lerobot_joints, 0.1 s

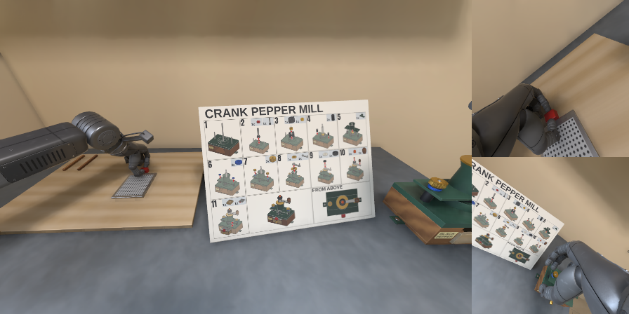R joints 159 62 -84 100 -78 110 -140, 403 -320 303, 0 0 -100, 100 1 0, 36, tips 15 21 124, 23 72 125, 6 72 126, -10 40 66, -21 39 60. L joints 121 46 -104 74 81 -60 35, 698 315 15, 0 1 -100, -100 -5 0, 5, tips 18 -32 106, 18 -61 107, 6 -43 71, -10 -40 63, -21 -39 57. Torso joints 133. Base. Head 0 17. Camera 216 0 366, 86 0 -52, 0 -100 0
{"right_j1.pos": 158.7, "right_j2.pos": 62.0, "right_j3.pos": -83.8, "right_j4.pos": 99.6, "right_j5.pos": -77.6, "right_j6.pos": 109.7, "right_j7.pos": -140.1, "right_grip.pos": 37, "right_thumb_x.pos": 14.9, "right_thumb_y.pos": 21.5, "right_thumb_z.pos": 124.2, "right_index_x.pos": 23.4, "right_index_y.pos": 72.0, "right_index_z.pos": 125.0, "right_middle_x.pos": 6.1, "right_middle_y.pos": 72.3, "right_middle_z.pos": 125.8, "right_ring_x.pos": -10.0, "right_ring_y.pos": 40.5, "right_ring_z.pos": 65.9, "right_little_x.pos": -21.4, "right_little_y.pos": 39.0, "right_little_z.pos": 59.8, "left_j1.pos": 121.1, "left_j2.pos": 45.9, "left_j3.pos": -104.4, "left_j4.pos": 74.4, "left_j5.pos": 81.1, "left_j6.pos": -59.8, "left_j7.pos": 35.5, "left_grip.pos": 5, "left_thumb_x.pos": 17.9, "left_thumb_y.pos": -31.9, "left_thumb_z.pos": 105.7, "left_index_x.pos": 18.4, "left_index_y.pos": -60.9, "left_index_z.pos": 107.4, "left_middle_x.pos": 6.1, "left_middle_y.pos": -43.1, "left_middle_z.pos": 70.8, "left_ring_x.pos": -9.8, "left_ring_y.pos": -39.9, "left_ring_z.pos": 63.3, "left_little_x.pos": -20.9, "left_little_y.pos": -39.1, "left_little_z.pos": 57.2, "t1.pos": 132.7, "forward.pos": 0.0, "left.pos": 0.0, "turn_left.pos": 0.0, "pan.pos": -0.1, "tilt.pos": 17.0}

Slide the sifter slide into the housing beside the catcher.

{"right_j1.pos": 158.7, "right_j2.pos": 62.0, "right_j3.pos": -83.8, "right_j4.pos": 99.6, "right_j5.pos": -77.6, "right_j6.pos": 109.7, "right_j7.pos": -140.1, "right_grip.pos": 37, "right_thumb_x.pos": 14.7, "right_thumb_y.pos": 21.8, "right_thumb_z.pos": 124.4, "right_index_x.pos": 23.4, "right_index_y.pos": 72.1, "right_index_z.pos": 125.0, "right_middle_x.pos": 6.1, "right_middle_y.pos": 72.2, "right_middle_z.pos": 125.8, "right_ring_x.pos": -10.1, "right_ring_y.pos": 40.5, "right_ring_z.pos": 65.2, "right_little_x.pos": -20.6, "right_little_y.pos": 38.8, "right_little_z.pos": 59.9, "left_j1.pos": 121.8, "left_j2.pos": 45.7, "left_j3.pos": -103.9, "left_j4.pos": 74.1, "left_j5.pos": 81.7, "left_j6.pos": -60.7, "left_j7.pos": 34.7, "left_grip.pos": 0, "left_thumb_x.pos": 18.7, "left_thumb_y.pos": -43.5, "left_thumb_z.pos": 100.5, "left_index_x.pos": 20.1, "left_index_y.pos": -48.8, "left_index_z.pos": 101.2, "left_middle_x.pos": 6.1, "left_middle_y.pos": -43.1, "left_middle_z.pos": 68.7, "left_ring_x.pos": -9.9, "left_ring_y.pos": -40.0, "left_ring_z.pos": 61.0, "left_little_x.pos": -20.6, "left_little_y.pos": -39.7, "left_little_z.pos": 54.9, "t1.pos": 132.7, "forward.pos": -0.2, "left.pos": -0.2, "turn_left.pos": 0.0, "pan.pos": 0.0, "tilt.pos": 17.2}
